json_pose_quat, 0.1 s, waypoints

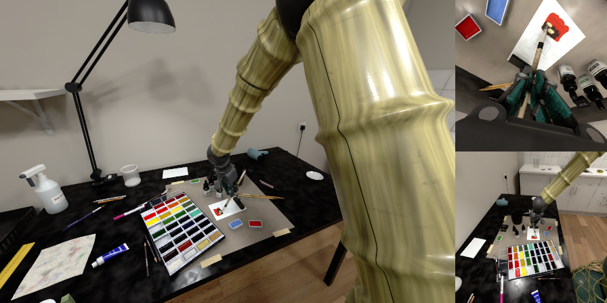R 706 -242 88, 18 -31 -94, 87 50 0, 10. Base. Camera 138 -30 561, 86 -29 -42, -32 -95 0
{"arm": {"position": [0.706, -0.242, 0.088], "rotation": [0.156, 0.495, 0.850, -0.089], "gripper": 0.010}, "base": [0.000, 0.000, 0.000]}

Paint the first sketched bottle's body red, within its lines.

{"arm": {"position": [0.727, -0.236, 0.088], "rotation": [0.156, 0.489, 0.854, -0.087], "gripper": 0.000}, "base": [0.000, 0.000, -0.001]}
